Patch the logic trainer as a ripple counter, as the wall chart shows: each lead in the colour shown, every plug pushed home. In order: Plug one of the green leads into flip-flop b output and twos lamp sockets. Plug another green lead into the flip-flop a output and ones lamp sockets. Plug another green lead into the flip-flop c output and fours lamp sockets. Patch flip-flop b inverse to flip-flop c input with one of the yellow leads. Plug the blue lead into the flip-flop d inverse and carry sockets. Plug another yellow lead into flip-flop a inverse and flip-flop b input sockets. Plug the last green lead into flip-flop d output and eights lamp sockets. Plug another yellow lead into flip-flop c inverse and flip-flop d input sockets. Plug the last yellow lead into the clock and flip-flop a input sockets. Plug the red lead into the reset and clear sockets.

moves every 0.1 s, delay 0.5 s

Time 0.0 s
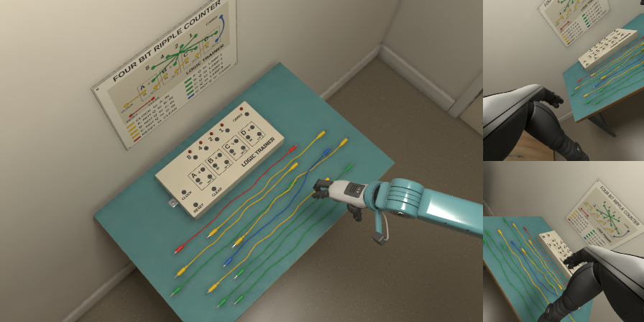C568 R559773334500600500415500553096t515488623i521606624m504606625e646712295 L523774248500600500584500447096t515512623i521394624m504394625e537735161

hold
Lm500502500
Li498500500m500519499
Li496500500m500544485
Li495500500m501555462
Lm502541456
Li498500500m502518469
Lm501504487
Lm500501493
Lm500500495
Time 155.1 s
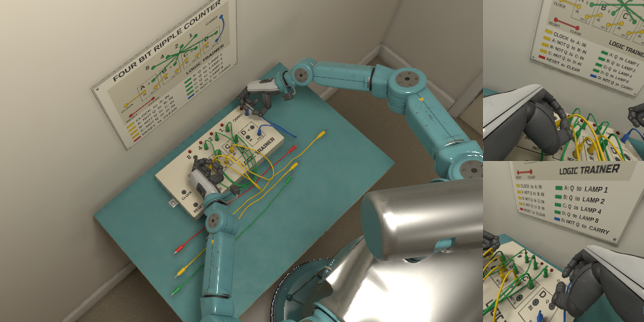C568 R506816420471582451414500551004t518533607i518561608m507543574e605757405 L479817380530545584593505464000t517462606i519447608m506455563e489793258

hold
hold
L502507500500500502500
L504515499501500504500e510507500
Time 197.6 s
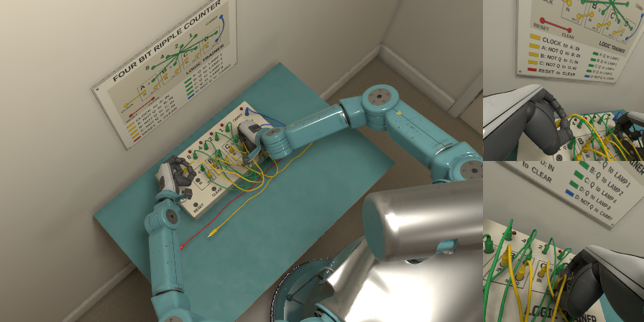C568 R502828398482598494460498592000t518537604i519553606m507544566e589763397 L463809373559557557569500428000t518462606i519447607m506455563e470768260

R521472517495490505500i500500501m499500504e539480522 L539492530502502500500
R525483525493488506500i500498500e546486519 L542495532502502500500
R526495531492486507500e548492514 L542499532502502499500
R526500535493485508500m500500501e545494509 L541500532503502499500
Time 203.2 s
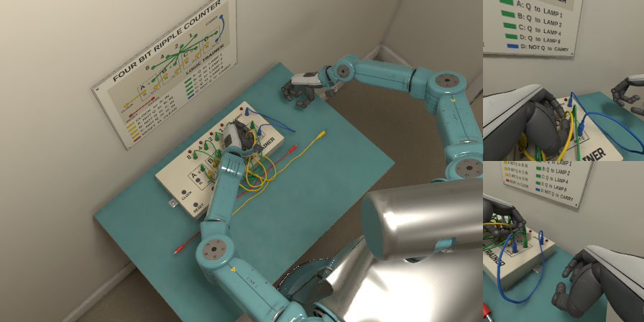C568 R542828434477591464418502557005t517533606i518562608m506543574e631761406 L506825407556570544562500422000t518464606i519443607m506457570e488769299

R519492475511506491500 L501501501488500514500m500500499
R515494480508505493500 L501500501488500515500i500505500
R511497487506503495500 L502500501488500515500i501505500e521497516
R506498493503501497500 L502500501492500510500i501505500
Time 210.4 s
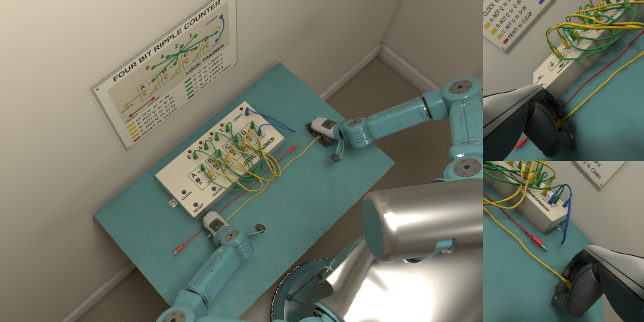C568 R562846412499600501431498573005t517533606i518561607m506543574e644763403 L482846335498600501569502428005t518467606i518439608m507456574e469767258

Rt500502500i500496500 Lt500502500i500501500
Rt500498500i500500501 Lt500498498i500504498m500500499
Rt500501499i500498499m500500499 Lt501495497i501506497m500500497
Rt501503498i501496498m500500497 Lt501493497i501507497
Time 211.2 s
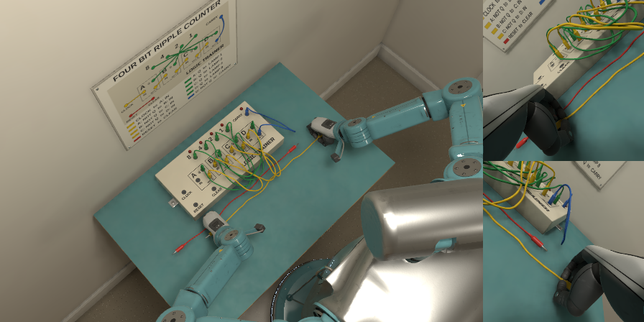C568 R562846412498600501431498573000t517536606i519555608m506543574e644763403 L482846335498600501569502428000t517463606i519446608m507456574e469767258

Rm500500497 Lm500500497
R501499499m500500497 L502500498
R507494493m500500497 L508494492501500499500m500500497
R514487485498500502500 L515488484502500498500
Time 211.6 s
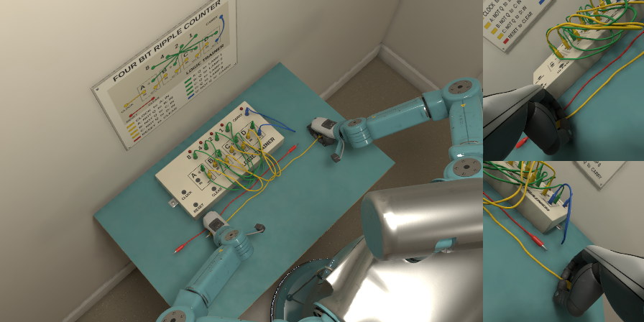C568 R562846412499600501431498573000t518538605i519553606m506543571e644763403 L482846335498600501569502428000t518462606i519447608m507456570e469767258

R523485475495500505500i501495497m500501497 L523485475505500495500t501497498i501504498m500499498e496495476
R528486468493500508500 L528486470508500491500e497495467
R518479475491500510500 L521479478510500488500m500500502e498490463
R504471486489500512500 L509471490512500487500e498484464
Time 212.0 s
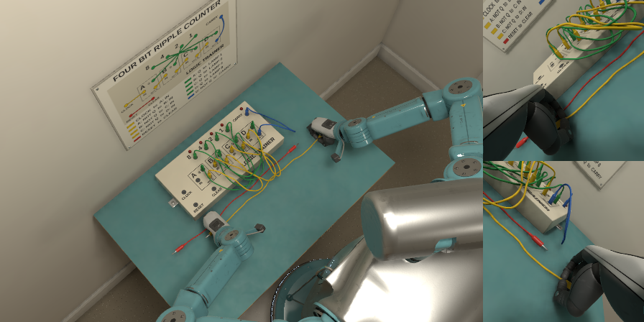C568 R562846412499600501431498573000t518538605i520553607m506544566e645763402 L483845335499600501569502428000t518462606i519447608m507456566e469766257

R493466494488499512500 L499466500513500486500e497478468
R486464498487499512500 L495464506513500486500
R476465500487500512500 L491466511512500486500
R466469500488500512500 L488470515512501486500
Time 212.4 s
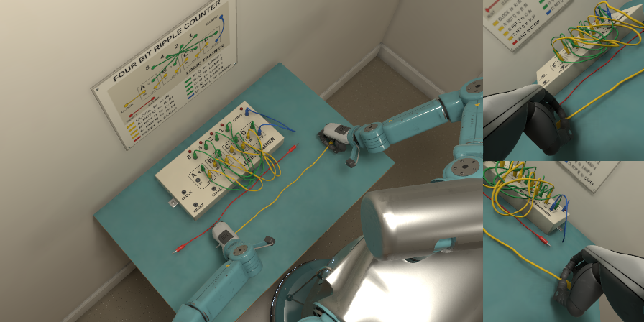C568 R571840402492600495432498573000t518538605i520553607m506544563e655758400 L492840326506599509570502428000t518462606i519447608m507455564e468765248

R457478501490499511500e478504512 L484478520511501488500t500497499m500500501
R450486501492500509500 L481486523509500490500
R447491501493500507500 L480492525508500492500
R446493501494500507500 L481495524507500493500
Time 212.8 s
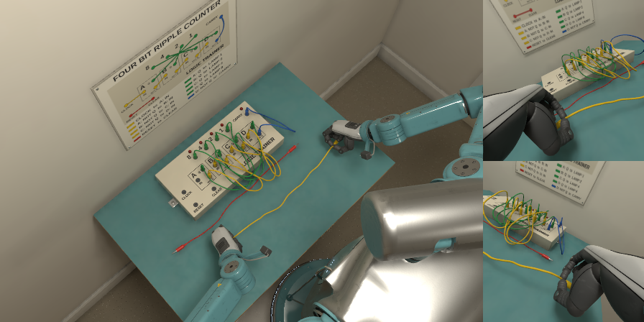C568 R567824397473593476431499573000t518538605i520553607m506545563e663749398 L494824326527592529570502429000t518462606i519447608m507456566e467755232

R446494501495500507500 L481495524507500493500
R447494501494500507500 L481495524507500493500
R446494501494500507500 L481496524507499493500
R446494501495500506500 L481496524506499493500
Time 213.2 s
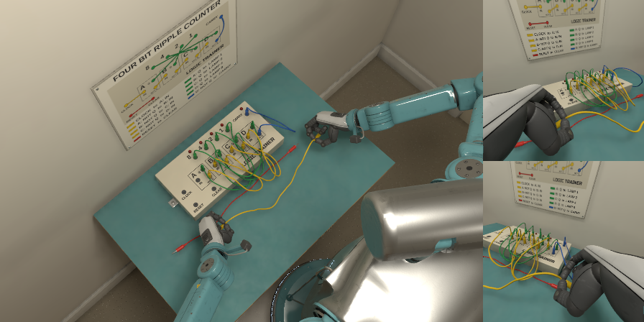C568 R548815396460584462431500573000t518538605i520553607m506545563e650753404 L487815335542580542570501428000t518462606i519447608m507456567e466752232

R447494501495500506500e454505500 L481495524506500493500
R447495501494500507500e453502498 L481495524507500493500
R447495502494501507500 L481496524507500493500
R449495502495501506500 L481499523506500493500
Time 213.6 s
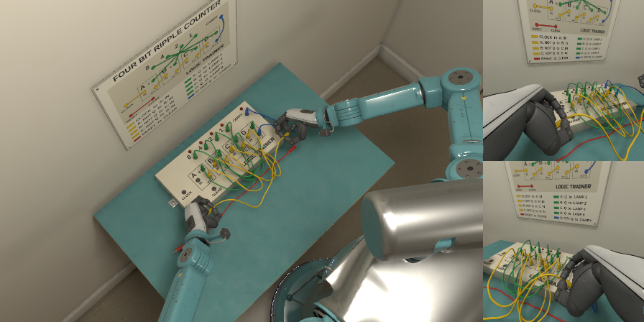C568 R527812396453577456431500572000t518538605i520553607m506545563e637758406 L480813344550572549569501428000t518462606i519447608m507456567e465753236

R458497503495500505500 L483507521505500494500
R470498505496500504500 L487516517504499496500
R483499506498501503500 L492520510503499497500
R492499506499501502500 L495517505
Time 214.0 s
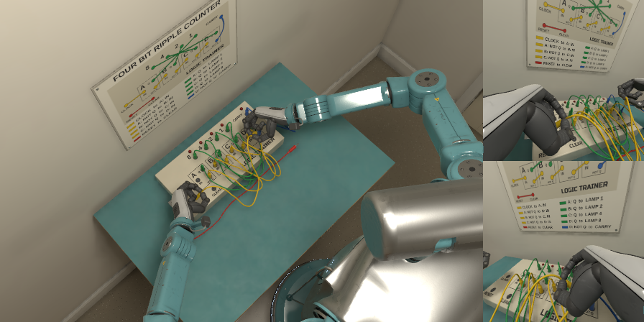C568 R500809396446566448430500572000t518538605i520553607m506545563e611760406 L471810356557560556570500428000t518462606i519447608m507456567e463750249

R498500504 L498510502501500499500
hold
hold
hold
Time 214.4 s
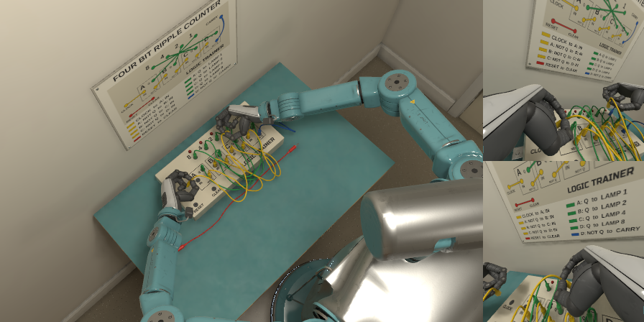C568 R485807396442559444430500572000t518538605i520553607m506545563e598756403 L465813364562551560570500428000t518462606i519447608m507456567e464752258

hold
L501510500501500500500
L503519500501500499500
L503518500
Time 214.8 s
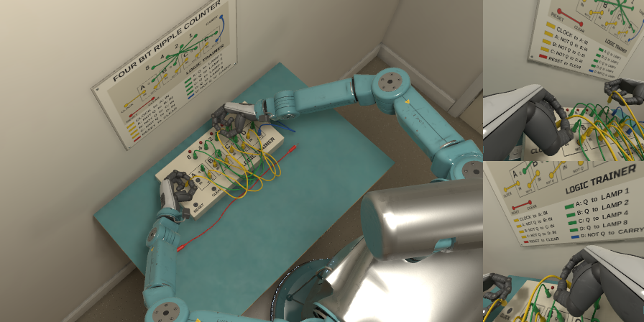C568 R483807398441557444431500572000t518538605i520553607m506545563e595754403 L464817366563549561570500428000t518462606i519447608m507456567e465756261

L500511499
L499507499
L499507499
hold
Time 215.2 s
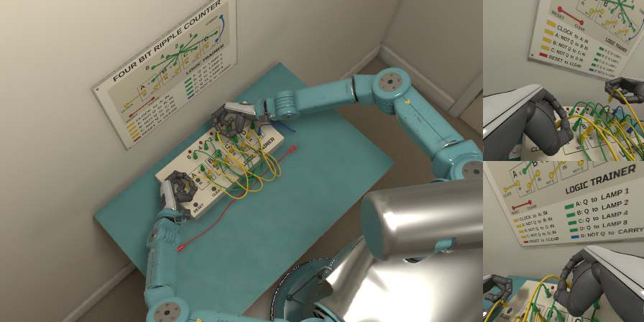C568 R483807398441558444431500572000t518538605i520553607m506545563e595754403 L464820366563548561570500428000t518462606i519447608m507456567e465757262

hold
L498499499
L495498498i500503499m500500499
L492497497498500501500
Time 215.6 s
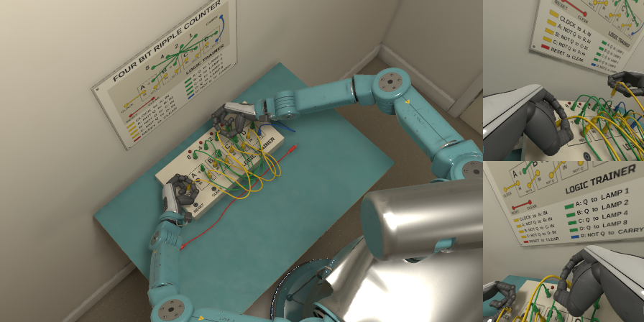C568 R483807398441558444431500572000t518538605i520553607m506545563e595754403 L465825365563548561570500428000t518462606i519447608m507456567e467761263

L490496495495500501500
L489496494494500502500
L489498494495500502500
L491501495496500502500
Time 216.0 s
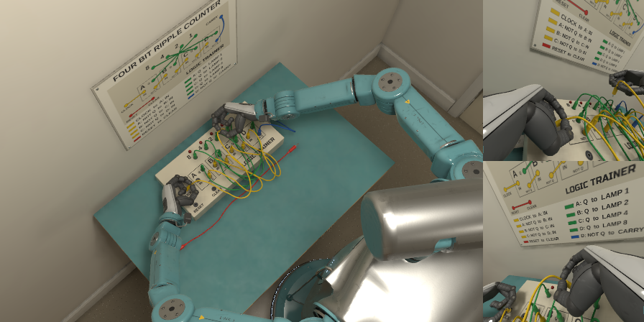C568 R483807398441558444431500572000t518538605i520553607m506545563e595754403 L464825365563548561570500428000t517462606i519447608m507456567e467762264

L494504496496500502500t500496498i501504497
L496507497494500505500t500495498i501505497m500500498
L498508497491501508500
L499507498493501506500t500494497i501506496m500499498
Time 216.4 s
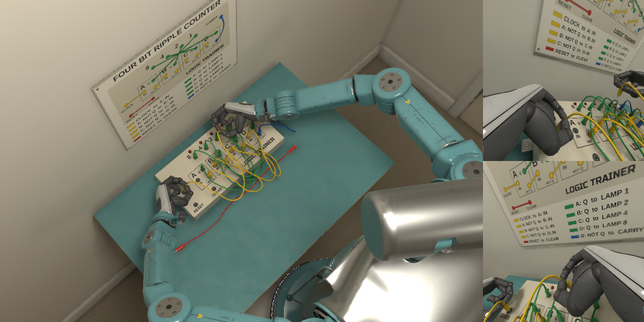C568 R483807398441558444431500572000t518538605i520553607m506545563e595754403 L460824363562553558570497428000t518463606i519447609m507456566e466757264

Lt501493497i502507496m500499498
hold
hold
Li500507496
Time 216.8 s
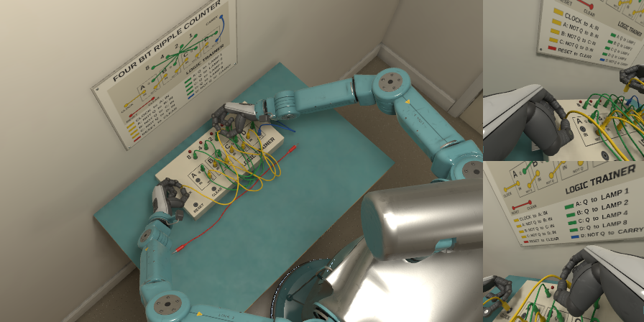C568 R483807398441558444431500572000t518538605i520553607m506545563e595754403 L457825361559560554570495429000t518463606i519446609m507456565e465753265

Lt499493497
hold
L499503499t499494497
L499500500t499498498i499502497m500501504
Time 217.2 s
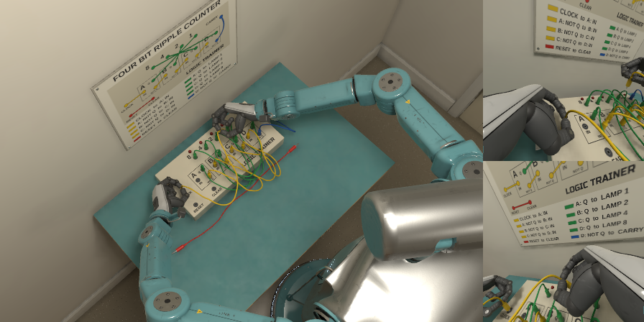C568 R483807398441558444431500572000t518538605i520553607m506545563e595754403 L457825361557564551569495428000t519463606i521447608m507455563e464750266

L500498501498500503500t499503500i498495499m499501508
L501497500494500509500t499505501i498492500m499500508
L502496500490501513500i498492500m500500506
L502497501488501514500t500503500i499496500m500501504
L501498502488501515500m500501503
L501499501488501515500
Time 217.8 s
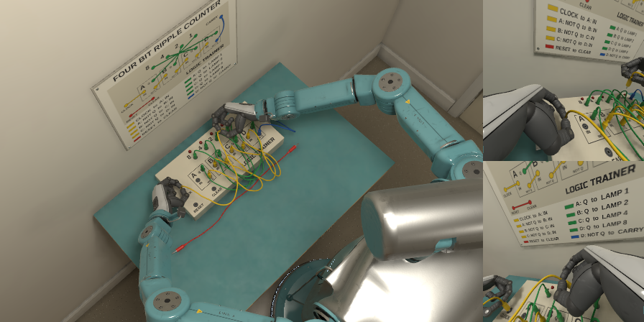C568 R483807398441558444431500572000t518538605i520553607m506545563e595754403 L457825361557564551569495428000t519463606i520446608m507455564e464750266

L501500500488500514500t500495500i501505500
L501500500488500514500
L501500501488500515500
L501500501488500515500i500505500e509486520
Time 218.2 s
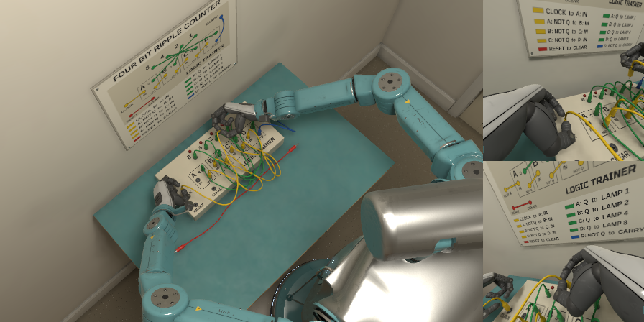C568 R483807398441558444431500572000t518538605i520553607m506545563e595754403 L457825361544581539570497428005t518467606i518438608m506456573e464740270

L501500500490500512500i500505500e506494513
Lt500499500i500505500
L500504500498500501500t500500499i500502499e499507499
L501511500t500496498i501505497m500500498e497517495
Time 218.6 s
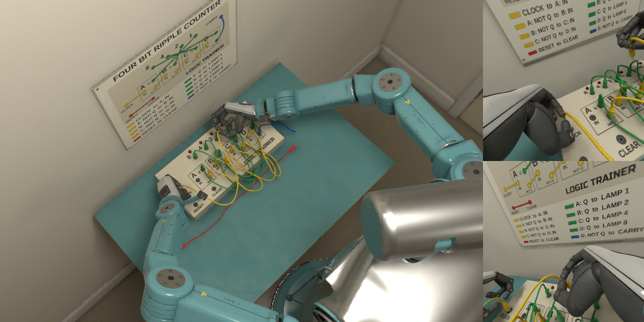C568 R483807398441558444431500572000t518538605i520553607m506545563e595754403 L457825360527593525570499428000t518464606i519442608m506457574e466733276

L501516498t501492496i502508495m500500497e497520494
L502518497t501493497i501507497m500500497e498519495
L503521497t501496499i500504499m500500497e499519497
L503523497m500500497e500519498
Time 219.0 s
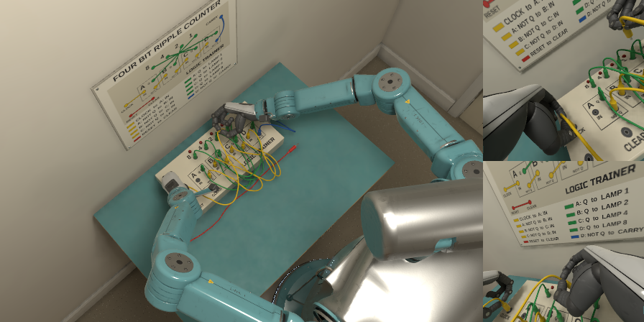C568 R483807398441558444431500572000t518538605i520553607m506545563e595754403 L456825360512599513570501428000t518463606i519446608m506457574e468730282

L503523496i500503501e500518499
hold
hold
hold
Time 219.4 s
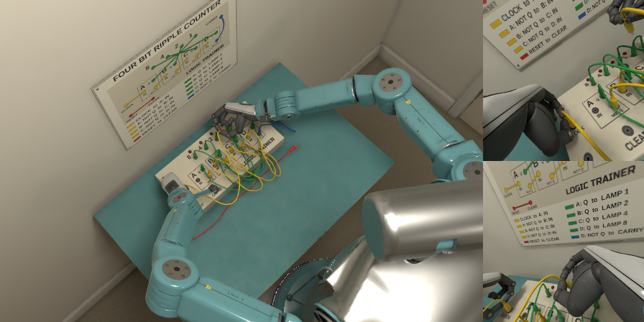C568 R483807398441558444431500572000t518538605i520553607m506545563e595754403 L456827360511599513570502429000t517463605i520447606m506457571e467735280

hold
hold
L502509499499500500500t500498501i500502501e500508498
L500501500500500501500t500499500i500501500e498508493
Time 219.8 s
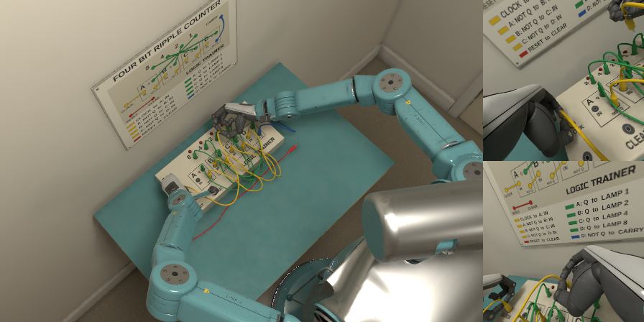C568 R483807398441558444431500572000t518538605i520553607m506545563e595754403 L456828360511598514570502429000t517464604i519446605m506457569e466738278

L500498500t500501500i500499500e498506494
R498499498 L499495500t500502500i500498500e498504494
R493494487500498502500 L497486498t500502500e496499489
R486492474499496503500 L494477495501501498500i499496501m500500502
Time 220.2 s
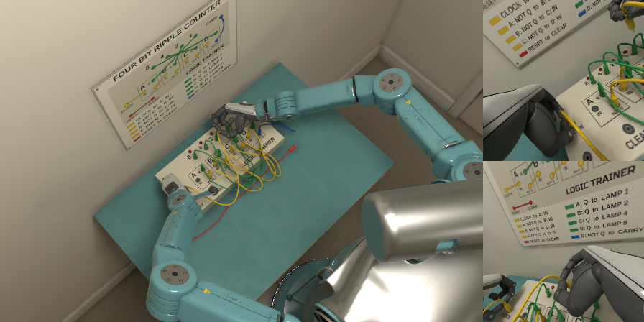C568 R483807398441558444431500572000t518538605i520553607m506545563e595754403 L456828360511598513570502429000t517464604i519446605m506457569e466738278

R479493463499494503500 L488474488503503495500t501501501i499495501m500501503e493486477
R475496459499493504500 L482477482505505492500i499496502m500500504e492492468
R477499462499494504500 L481491482505506491500i499497502e494502473
R481500468499496503500 L483505485505507492500t500501501m500500502e497508483
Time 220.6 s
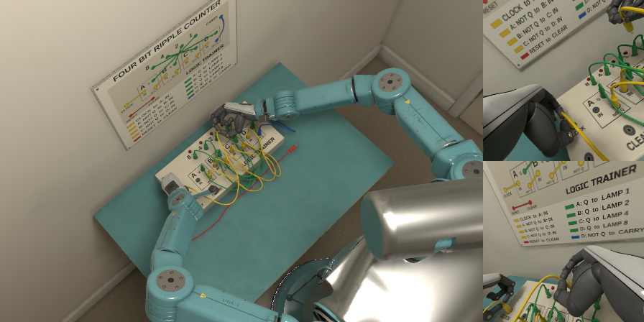C568 R482807397441557444431500572000t518538605i520553607m506545563e595754403 L455827360510599513570502429000t517465604i519445605m506457569e465739276

R484500473499496503500 L486512487505506493500m500500502e499512486
R485503475499496503500 L485512487505505493500e500523484
R486506477500497503500 L483513486505506492500m500499501
R487509478500497502500 L483514485506506492500
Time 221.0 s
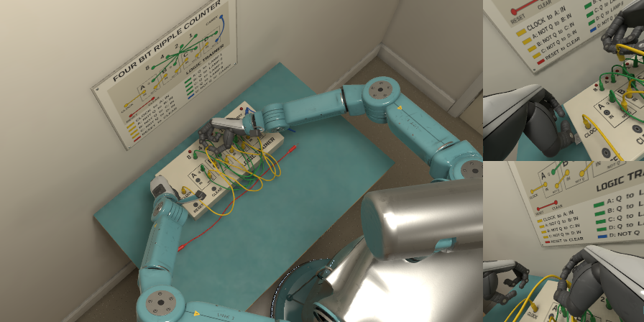C568 R473804381443553437425497566000t518538605i520553607m506545563e589758399 L450817354519597518567500425002t518466605i518440607m506457572e463735265

R490515483499497501500 L484515483506507492500
R493524491 L482516481506507492500
R497528496 L483515484506507492500
R499523499 L487510489505505494500
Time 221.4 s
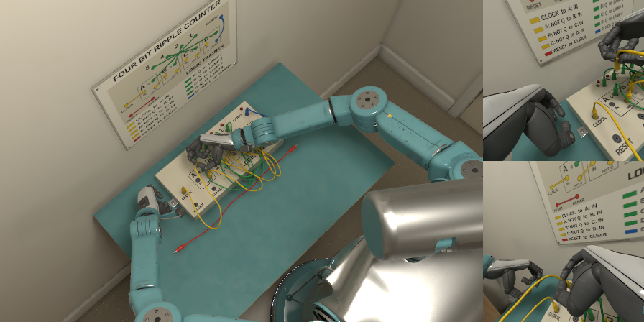C568 R466804369445550433421494561000t518538605i520553607m506545563e581760393 L444821348531592522560499420004t518467606i518439608m506457574e462741258

R500514500 L493505494503503497500
R501506500
L500501500
hold
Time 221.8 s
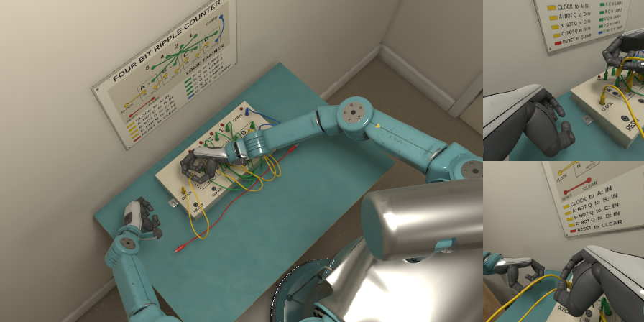C568 R463812362446549431419493558000t518538605i520553607m506545563e573759386 L437827341545585526552499415004t518467606i518439608m506456574e465758253

hold
hold
hold
hold
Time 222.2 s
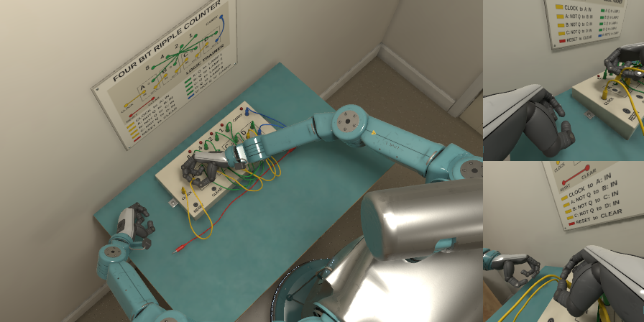C568 R463817362446549431419494558000t518538605i520553607m506545563e571762382 L434829338550582528549500413004t518467606i518439608m506456574e467764257

hold
hold
hold
R502510497505500502500
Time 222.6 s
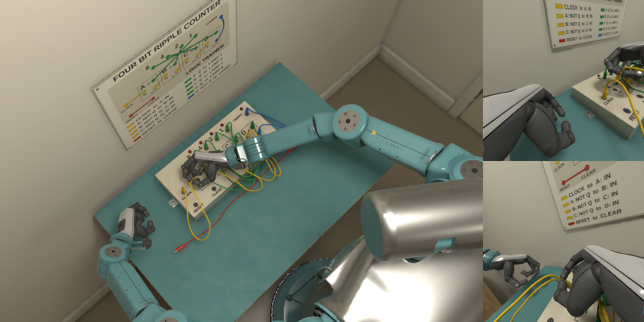C568 R463817362446549431419494558000t518538605i520553607m506545563e571762382 L434829339550582528549500413004t518467606i518439608m506456574e467764257

R505518495509501503500
R505518498507501502500
R502511501
R500508501
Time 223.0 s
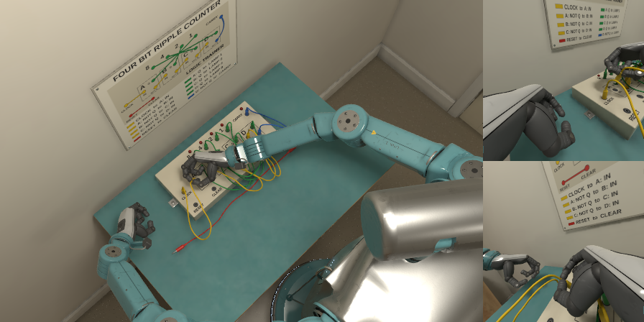C568 R463817362446549431419494559000t518538605i520553607m506545563e571762382 L434829339550582528549500413004t518467606i518439608m506456574e467764257

R499507501
hold
R500501501
R501500502
